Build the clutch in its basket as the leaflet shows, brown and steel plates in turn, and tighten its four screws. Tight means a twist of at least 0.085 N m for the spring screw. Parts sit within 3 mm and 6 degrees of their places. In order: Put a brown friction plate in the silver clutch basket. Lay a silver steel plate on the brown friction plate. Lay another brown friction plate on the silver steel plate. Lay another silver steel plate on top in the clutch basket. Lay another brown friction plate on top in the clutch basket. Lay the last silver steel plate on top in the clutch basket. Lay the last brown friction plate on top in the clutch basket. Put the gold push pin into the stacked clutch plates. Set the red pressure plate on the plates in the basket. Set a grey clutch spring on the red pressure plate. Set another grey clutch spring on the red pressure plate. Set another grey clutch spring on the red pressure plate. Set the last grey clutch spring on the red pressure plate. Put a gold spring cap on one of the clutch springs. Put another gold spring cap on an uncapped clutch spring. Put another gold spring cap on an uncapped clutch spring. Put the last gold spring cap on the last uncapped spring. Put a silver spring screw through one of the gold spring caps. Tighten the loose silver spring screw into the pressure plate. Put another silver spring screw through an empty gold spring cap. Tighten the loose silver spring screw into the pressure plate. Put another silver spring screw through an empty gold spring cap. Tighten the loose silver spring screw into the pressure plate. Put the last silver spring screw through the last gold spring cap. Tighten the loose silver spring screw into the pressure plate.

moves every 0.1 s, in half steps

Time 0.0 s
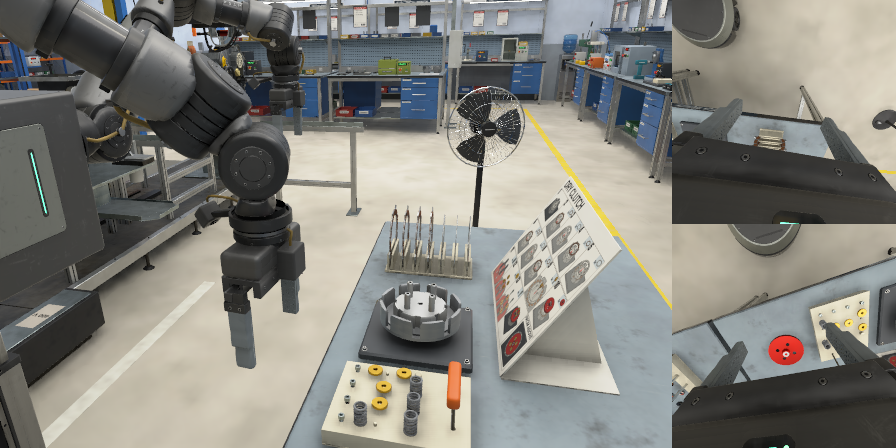C521 R479588378500600500533500595110e424484357 L468565572500600500533500595110e413480540

hold
Re503502492
Re508508479
Re512512469
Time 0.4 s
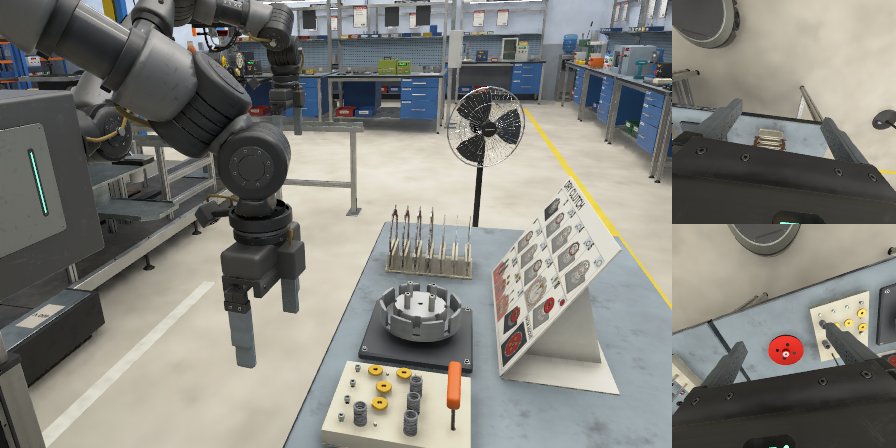C521 R480588378500600500533500594110e424485355 L468566573500600500533500595110e413480540

Re514516467
Re512514473
hold
hold
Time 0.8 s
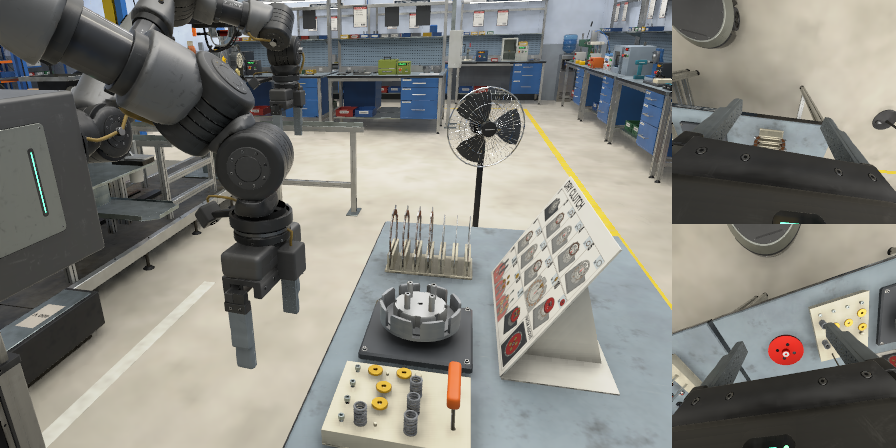C521 R480588378500600500533500594110e426487350 L469565572500600500533500595110e414480540

hold
B500500501
B500500507
B499500516
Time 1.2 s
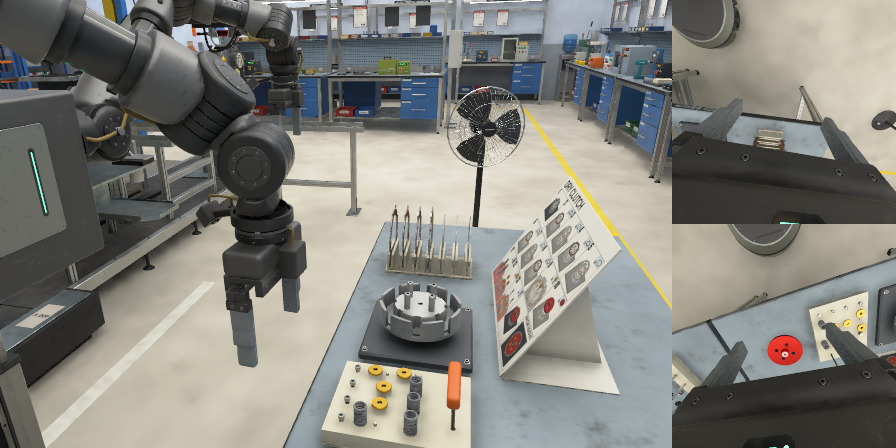C521 R480588379500600500532500595110e427487350 L467565574500600500532500595110e413480540

B498500526
L496500502 B497500535
R496498504 L494500504 B497500544
B497500552
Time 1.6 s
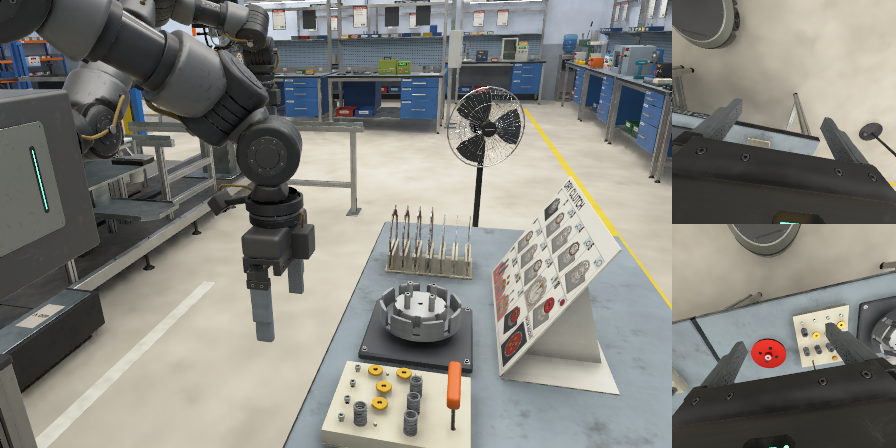C521 R482588394500600500521500598110e432487358 L448566585500600500521500598110e400480546

B496500559
R500500500 L498498500 B495500566
B495500572
R498498502 B495500577
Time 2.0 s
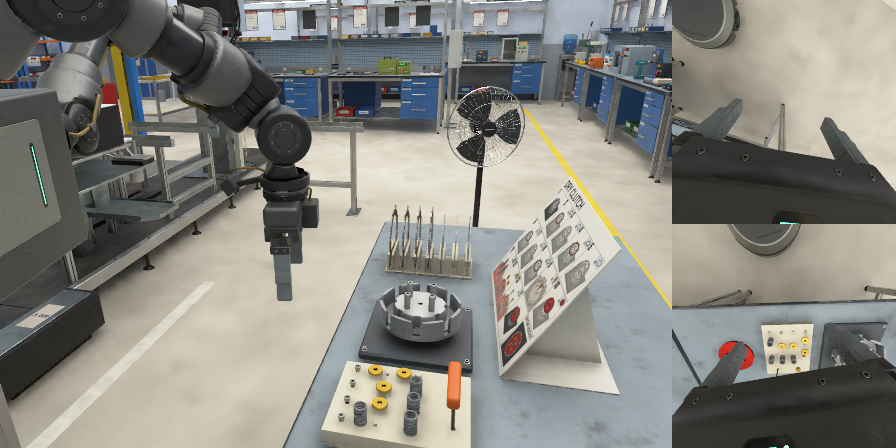C521 R482588419500600500502500600110e439487374 L412565601500600500502500600110e373480552

L496500500 B495500581
B494500585
B494500585
B494500587
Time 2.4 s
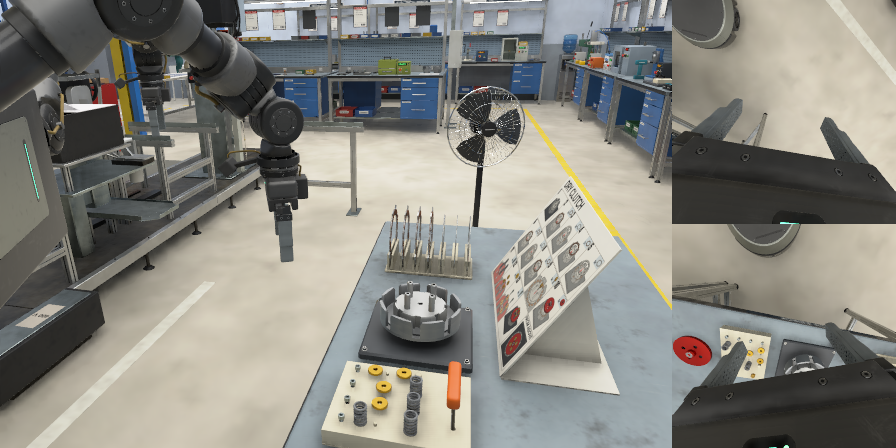C521 R475588451500600500478500598110e444487396 L363566610500600500478500598110e338480554

B494500587
B494500586
B494500583
B494500580
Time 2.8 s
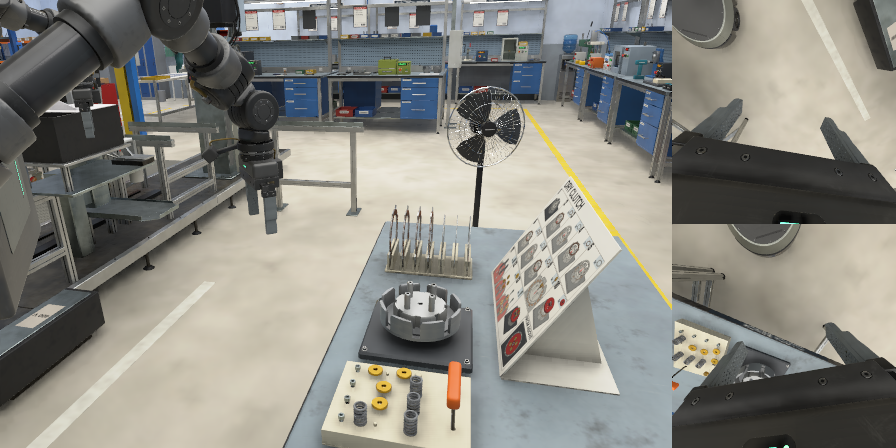C521 R461588479500600500456500590110e444487419 L314566607500600500456500590110e303480547

B495500575
B495500569
B496500563
B496500555
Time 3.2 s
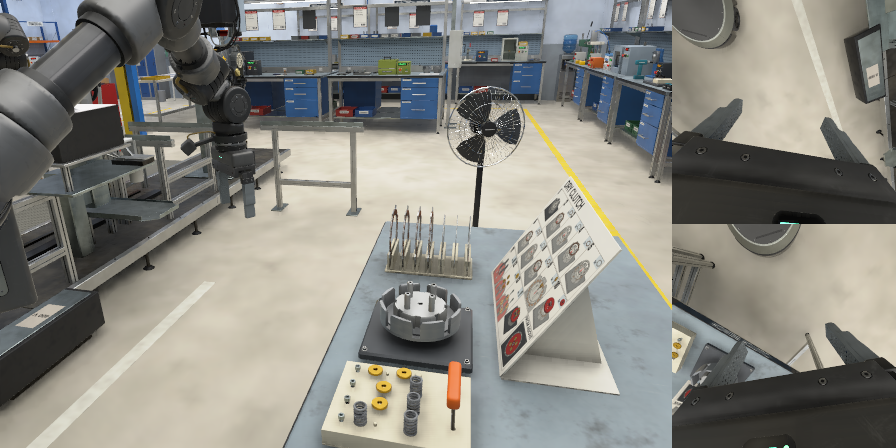C521 R445588499500600500439500579110e439487438 L276566597500600500439500579110e276480534

R502500498 L504498500 B497500547
B497500538
L504498500 B498500529
R504500498 B498500521
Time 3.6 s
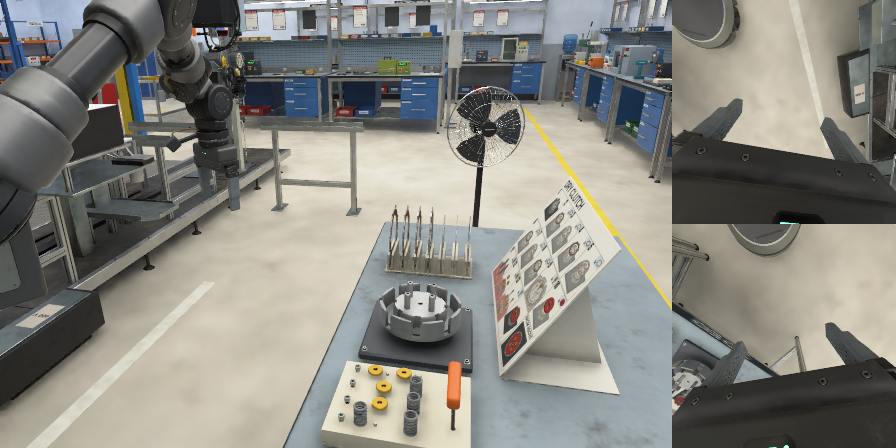C521 R434588508500600500431500573110e435487448 L257565588500600500431500573110e261480525

L504500500 B499500511
R504500498 L506500502 B502500504
B510500501
B521500502
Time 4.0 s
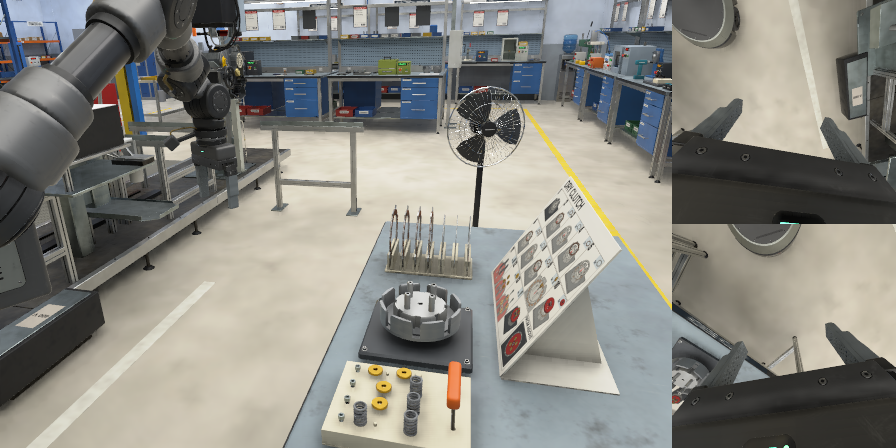C521 R434587511500600500430500571110e435487451 L255565588500600500430500571110e260480524

B533500504
L506502506 B543500506
B552500508
B559500510
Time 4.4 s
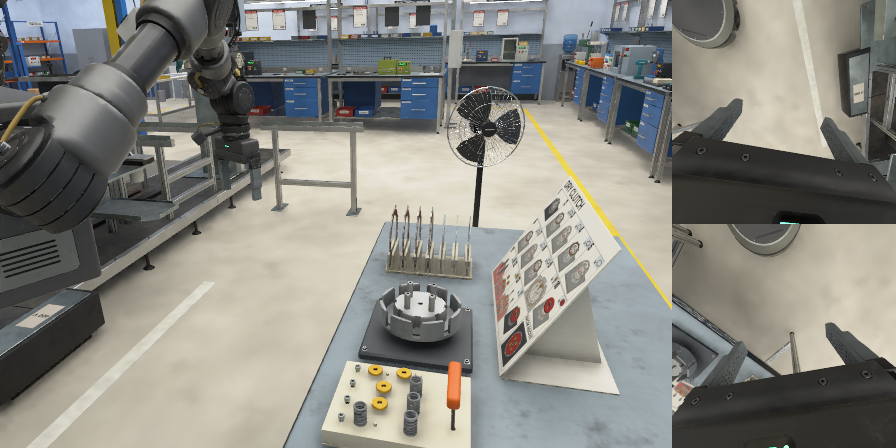C521 R446588526500600500429500570110e446487464 L265566599500600500429500570110e269480534

B564500512
B568501513
B570501514
B572501513
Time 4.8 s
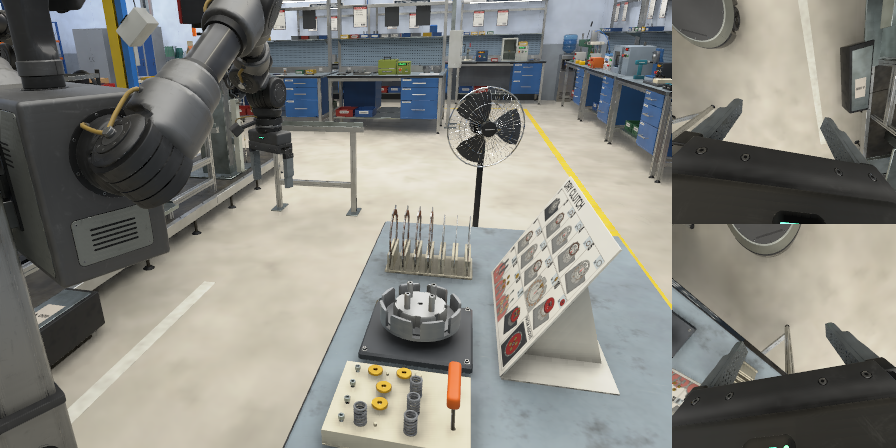C521 R461588550500600500426500567110e464487487 L278565616500600500426500567110e284480550

B571501513
B567501513
B562501511
B556500510
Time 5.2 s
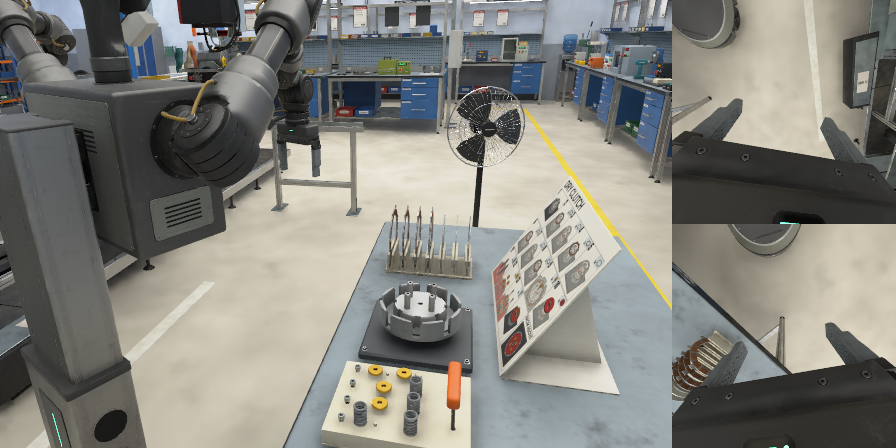C521 R476588574500600500424500565110e481487511 L291566633500600500424500565110e299480568

B547500509
B538500508
B528500506
B517500503
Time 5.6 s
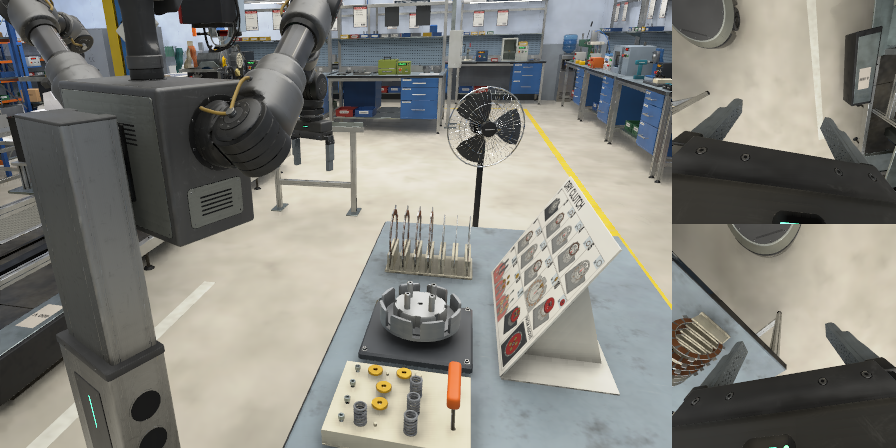C521 R483588586500600500423500563110e490487525 L297566643500600500422500563110e308480579

B507500500
B501500495
B500500486
L500498498 B501500475
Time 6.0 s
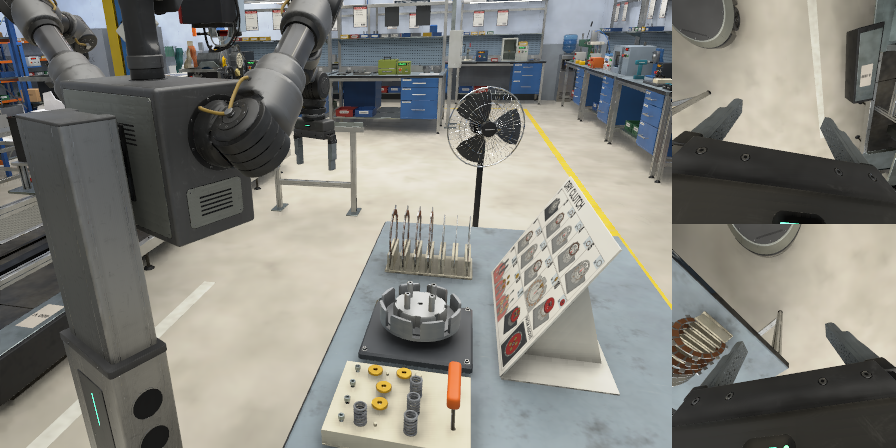C521 R486587584500600500424500565110e492487526 L301565645500600500424500565110e310480581

R506502500 L506500504 B502500464
B502500455
L508498503 B503500447
B504500440
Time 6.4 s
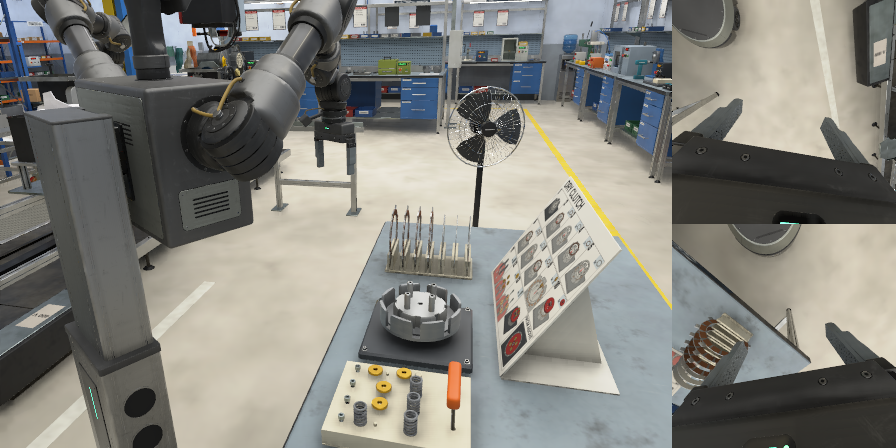C521 R500588574500600500434500575110e498487515 L326566659500600500434500575110e324480593

R500498496 B504500433
R502500498 L502500498 B504500427
B504500421
L504500500 B505500417
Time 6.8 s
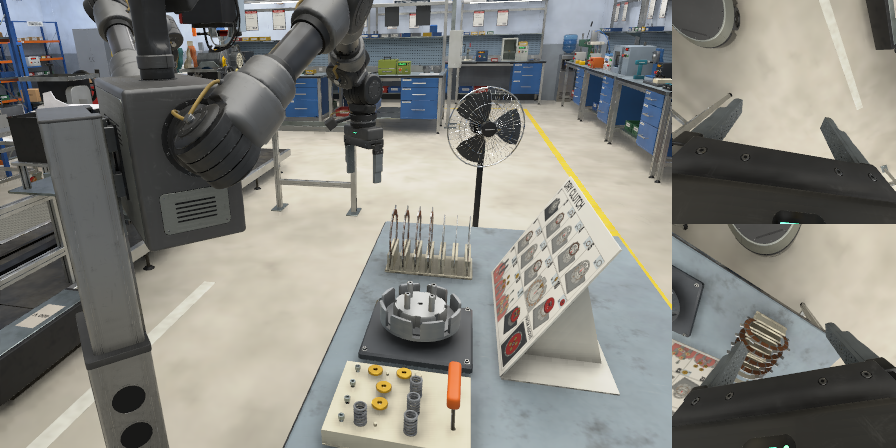C521 R519588552500600500451500587110e504487497 L366566673500600500451500587110e350480609

R502500498 B505500415
B505500415
B505500413
B505500415
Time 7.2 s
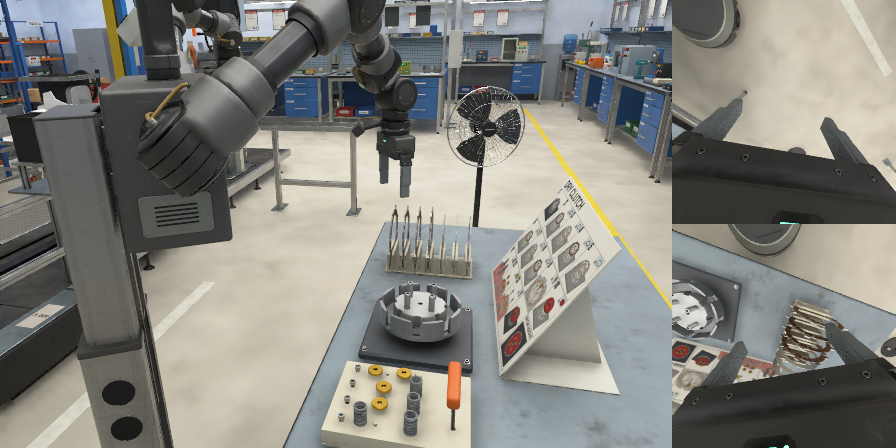C521 R535588524500600500473500596110e507487473 L416566678500600500473500596110e384480619

B505500416
B505500421
B505500424
B504500431
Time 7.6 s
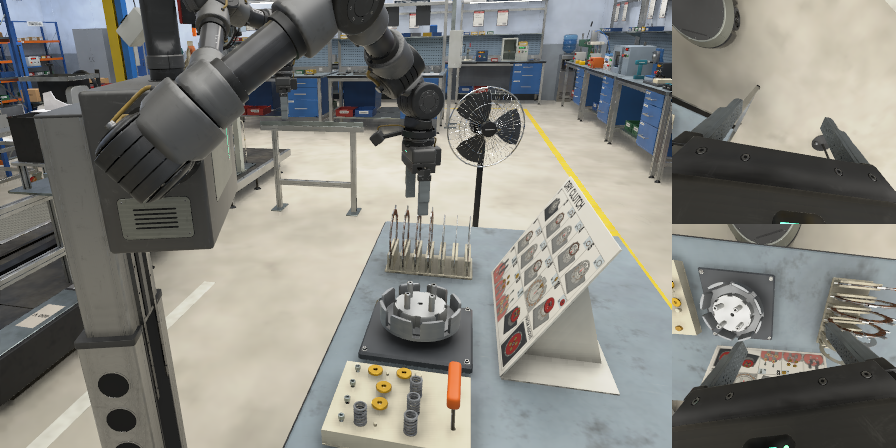C521 R542588495500600500495500600110e504487452 L461566672500600500495500600110e418480622

B504500436
B504500445
L496500500 B503500453
L496500502 B502500463
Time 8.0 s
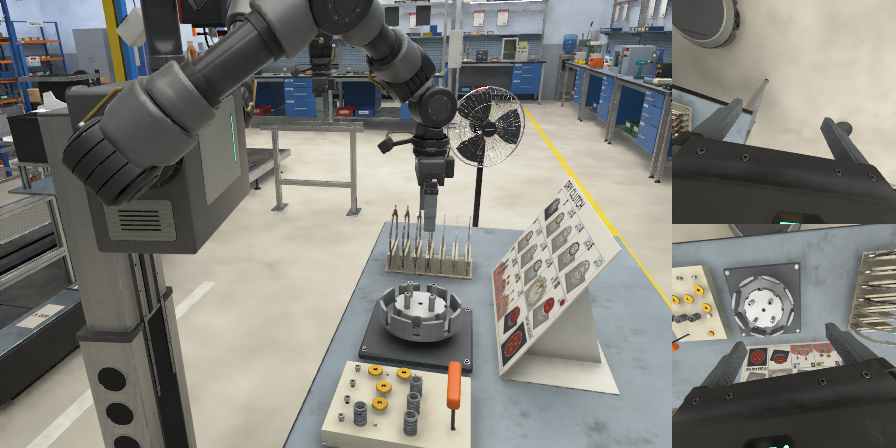C521 R544588475500600500511500599110e499487437 L490565662500600500511500599110e442480619

R498498502 B502500472
B502500482
R498498504 L496500500
L496500500
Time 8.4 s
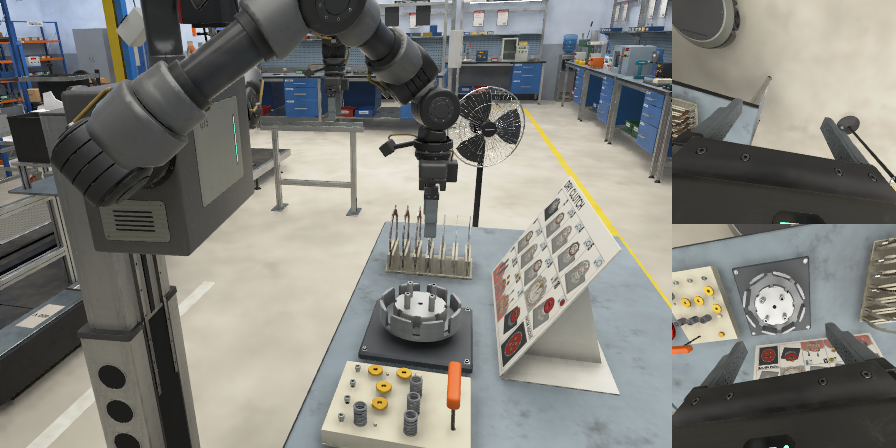C521 R544588469500600500515500599110e496487432 L498565658500600500515500599110e450480617

hold
hold
hold
hold
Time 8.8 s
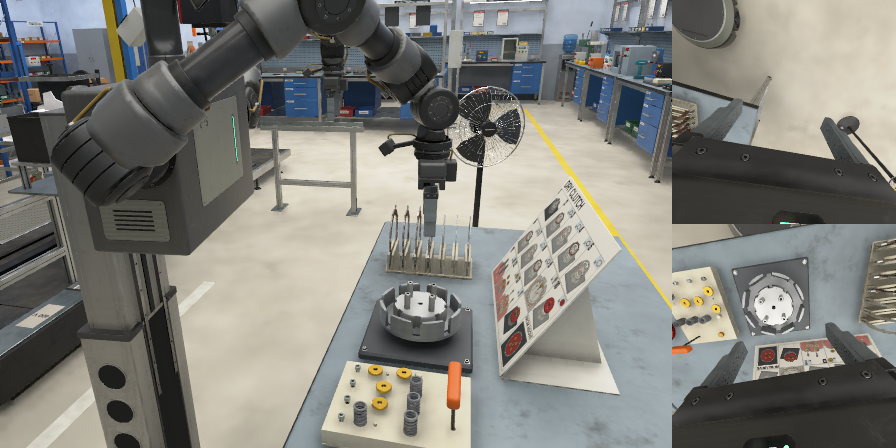C521 R544588469500600500515500599110e496487432 L498566659500600500515500599110e449480617

hold
hold
L500502500500502498500
L502508498498506496500
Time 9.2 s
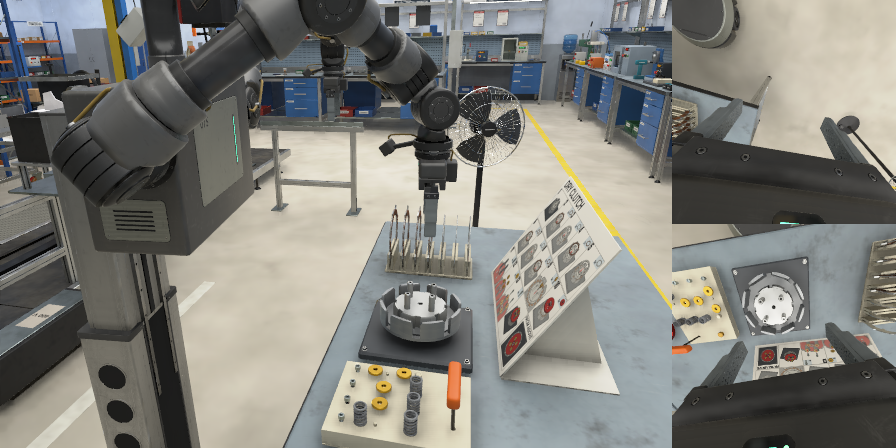C521 R544588469500600500515500599110e497487432 L498566659501600500516500599110e449480617

L508514497496512494500
L512520495495518490500
L518526493495524486500e478528524
L523532488493530482500e470538530
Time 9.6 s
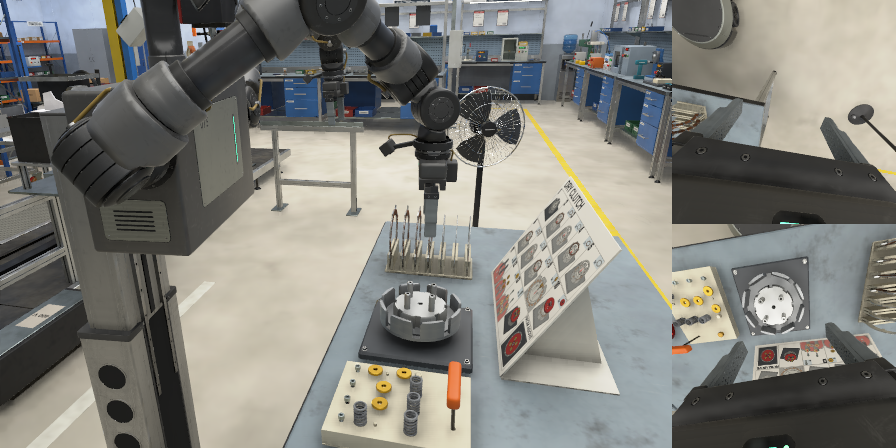C521 R544588469500600500515500599110e497487432 L500570657507600496528502596110e446483620

L531536486492536479500e472546534
L541540481492542475500e473550536
L550542474494546470500e473558538
L564542465493550466500e475566540
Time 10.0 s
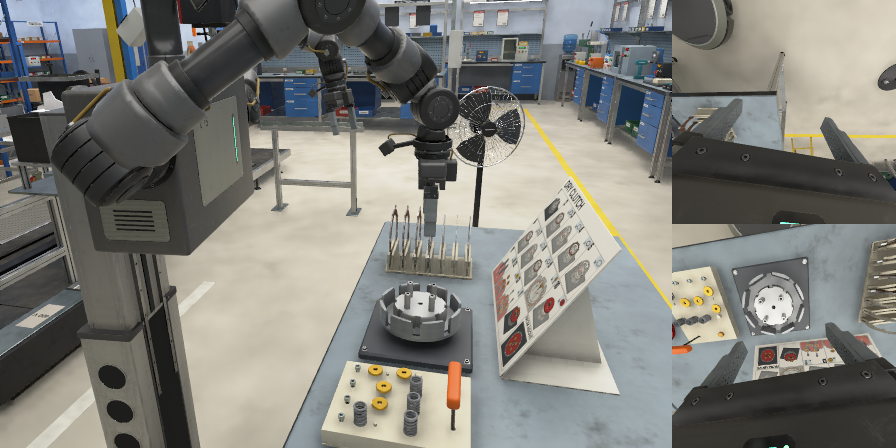C521 R544588469500600500515500599110e496487432 L508578653521597487554500584110e441492626

L575538456497556460500e477574540
L588532445499560456500e483578537
L599524434502562450500e491588537
L604514422500558450500e501592534
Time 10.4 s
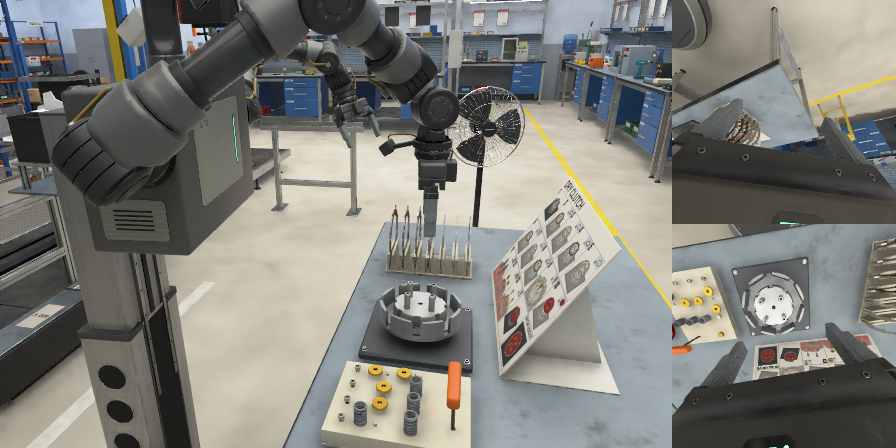C521 R544588469500600500515500599110e497487432 L525583643541588474579481558110e439506633

L601504406496552452500e510592529
L586498389485542461500e518592525
L569496371474532476500e528588520
L551500356465526491500e541584515
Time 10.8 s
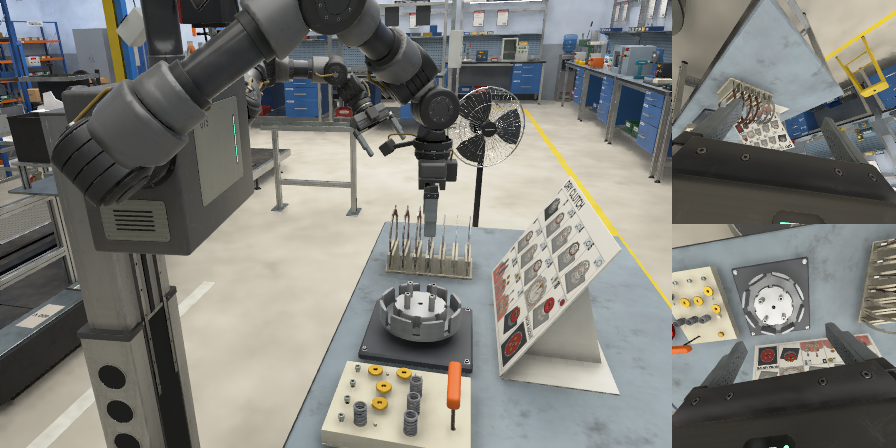C521 R544588469500600500515500599110e497487432 L540583621549573453586467539110e442524638

L541504347464524503500e559576508
L536502339467526509500e574572502
L532494333473530510500e586560494
L527484331479534510500
